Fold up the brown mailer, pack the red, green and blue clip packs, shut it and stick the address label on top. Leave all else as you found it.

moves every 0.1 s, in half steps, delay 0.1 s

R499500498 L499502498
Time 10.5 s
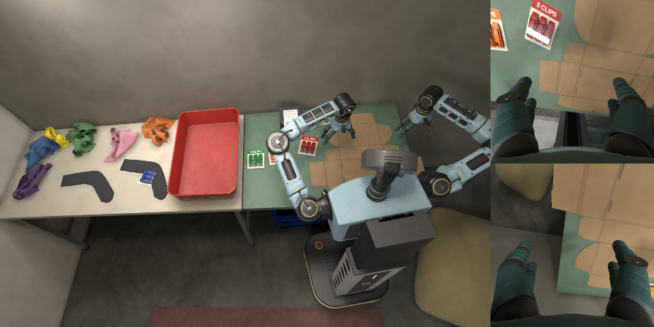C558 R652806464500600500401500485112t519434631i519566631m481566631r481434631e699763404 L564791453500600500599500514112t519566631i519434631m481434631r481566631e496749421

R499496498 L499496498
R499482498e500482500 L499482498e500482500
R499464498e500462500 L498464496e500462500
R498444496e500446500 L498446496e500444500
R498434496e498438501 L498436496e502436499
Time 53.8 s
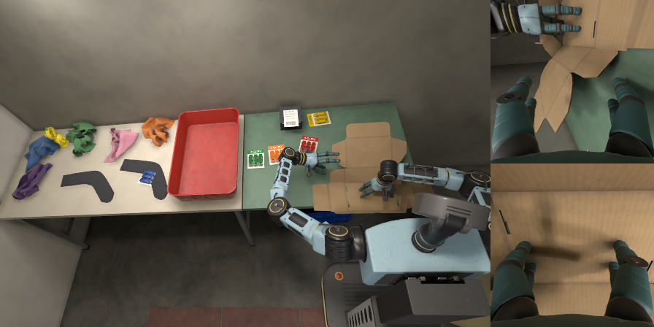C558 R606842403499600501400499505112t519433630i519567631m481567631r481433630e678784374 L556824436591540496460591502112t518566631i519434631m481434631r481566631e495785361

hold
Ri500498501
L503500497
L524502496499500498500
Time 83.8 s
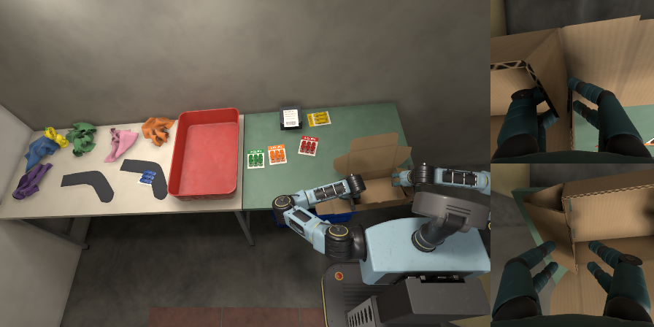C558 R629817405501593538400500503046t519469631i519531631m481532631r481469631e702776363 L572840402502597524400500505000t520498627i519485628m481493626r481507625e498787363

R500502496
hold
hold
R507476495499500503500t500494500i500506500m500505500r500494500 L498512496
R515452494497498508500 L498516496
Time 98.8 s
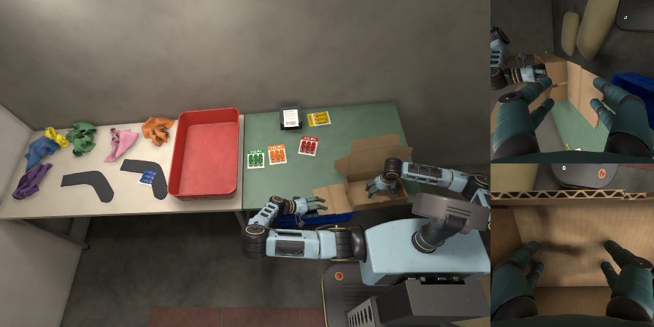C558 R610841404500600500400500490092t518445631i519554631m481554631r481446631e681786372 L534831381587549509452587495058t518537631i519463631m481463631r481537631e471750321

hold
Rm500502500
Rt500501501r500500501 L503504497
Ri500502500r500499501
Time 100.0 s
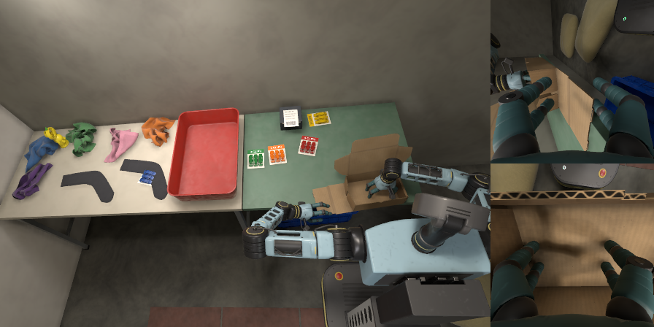C558 R610841404500600500400500490092t518445631i519554631m481554631r481446631e681785373 L544834381587549509451587495058t518537631i519463631m481463631r481537631e471755323

L530390505501500502500
Ri500504500 L542388508
L558394515500500504500
Rt501502500 L573406519499502507500
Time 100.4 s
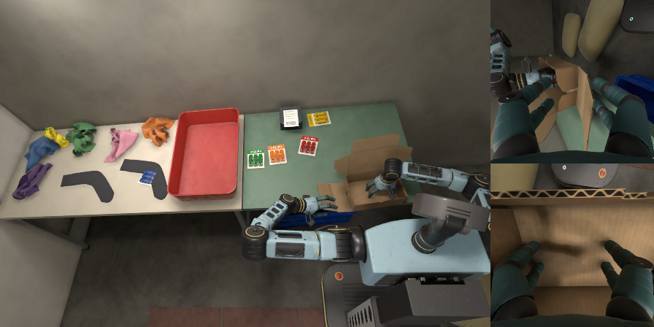C558 R610841404500600501400500490092t518445631i519554631m481554631r481446631e681785373 L548818382586550509450587495058t518537631i519463631m481463631r481539631e472745319

Rm500503500r500498500 L585420523498502510500r500497500
L593432526498502512500
Rt500501501 L598446528499500513500r500496500
L598464533499498513500
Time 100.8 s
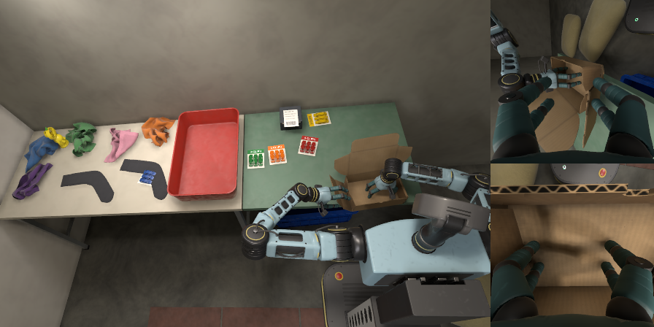C558 R611841404500600501400500490092t519446631i519554631m481554631r481446631e682785373 L562805385583556506445583495058t518537631i519463631m481463631r481539631e471751324

Rm500503500 L599478535499496513500
L599486535500494515500
Ri500504500r500497500 L559490532501496517500
L487496527501496517500r500498501
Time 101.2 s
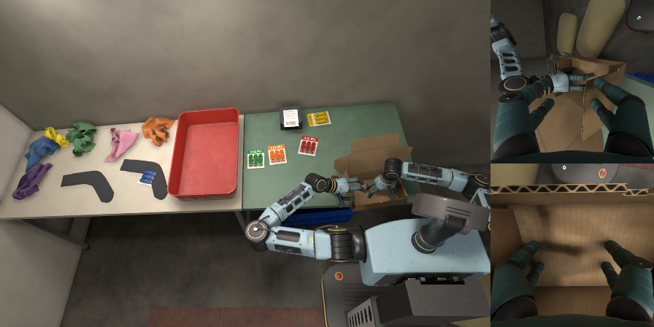C558 R610841404500600500400500490092t519446631i519554631m481554631r481446631e681785373 L578801390578562506438578494058t518537631i519463631m481463631r481537631e476774338

L416502522499498518500
Ri500504500 L371506519498498516500
L355510517498500516500
L351516517499500518500
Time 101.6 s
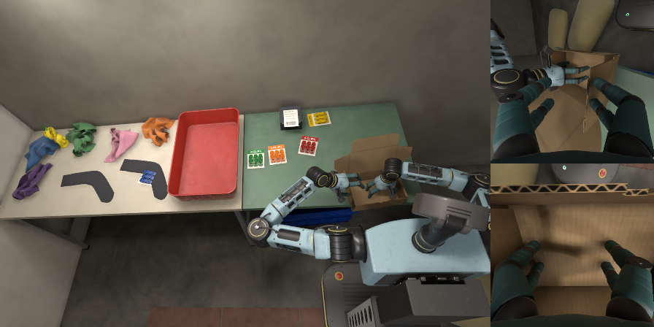C558 R610841404500600500400500490092t519446631i519554631m481555631r481446631e681785373 L564801395571570507430571493058t518537631i519463631m481463631r481536632e473765331

Rm500503499 L355532511498500520500r500501499
Rt499501500 L363552503498500522500
L372572495497500523500
Rm500500499 L382586488497500525500r500501500
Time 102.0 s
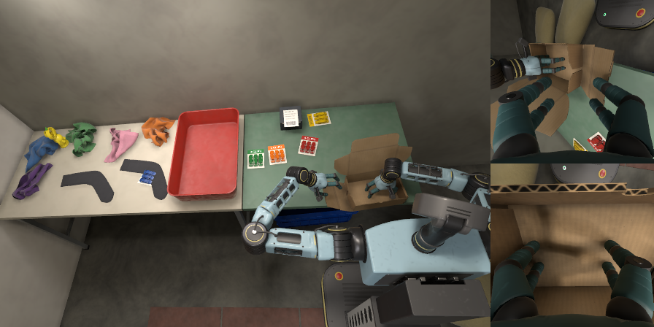C558 R610841404500600500400500490092t519446631i519554631m481557631r481446631e681785373 L544806397564576507424565492058t518537631i519463631m481463631r481536631e471751324

Rm500498500 L413596489497500529500
L455604491497502534500
Ri500505499r500497499 L494596496497502534500
Rt500501500 L519574499496500528500
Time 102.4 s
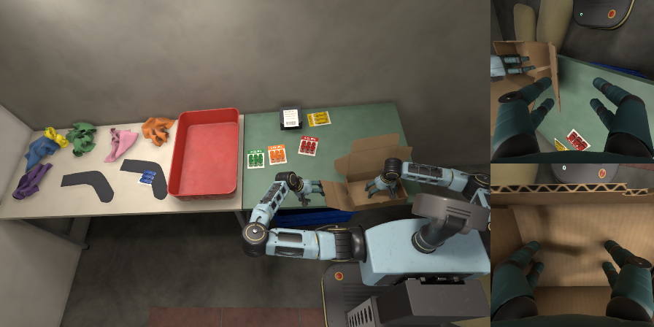C558 R610841404500600500400500490092t518446631i519554631m481556631r481446631e681785373 L532823396550587504414550492058t518537631i519463631m481463631r481537631e471753325

L531538502500498520500
L540502503
Rm500499501r500497500 L547474504500500506500
Rm500498501 L555454503
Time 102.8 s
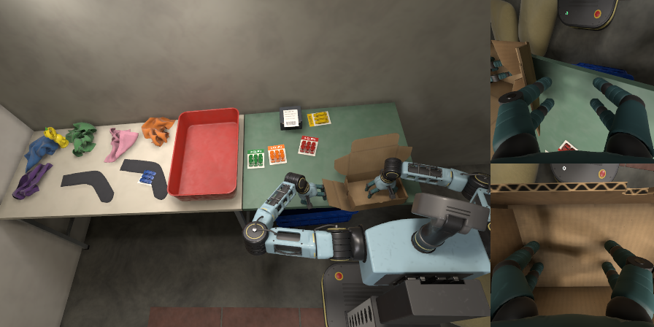C558 R610841404500600500400500490093t518445631i519554631m481556631r481446631e681785373 L536827396543590504410543491058t518537631i519463631m481463631r481537631e472762328

L562448504
L570448506e528574562
Rt500501501i500506500 L576456505e534574570
L581460507
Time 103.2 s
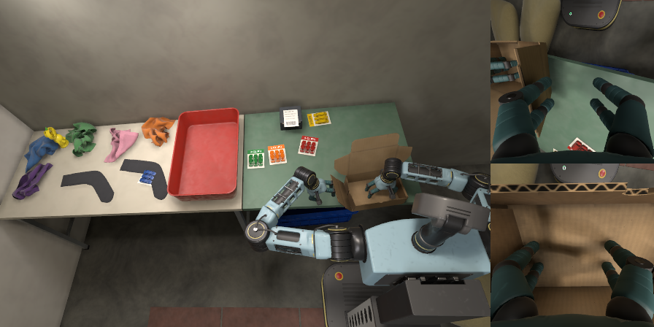C558 R610841404500600500400500490093t518445631i519554631m481555631r481446631e681785373 L546819397542591504410542491058t518537631i519463631m481463631r481537631e474770335

L584470508
R503526497m500497501 L586480509
L588492509
L587500507
